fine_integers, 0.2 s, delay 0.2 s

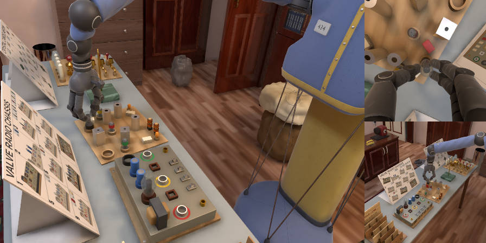R 954 -300 78, 0 1 -100, 86 50 0, 17, tips 0 -20 176, 15 19 178, -15 20 178. Base. Camera 1089 617 651, -42 -72 -55, -89 46 8
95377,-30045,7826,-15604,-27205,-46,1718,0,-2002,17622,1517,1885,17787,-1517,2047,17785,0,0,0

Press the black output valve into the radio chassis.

95304,-29730,11267,-15606,-27206,-48,178,0,82,16634,1517,297,17094,-1517,256,17087,-2,-3,-2
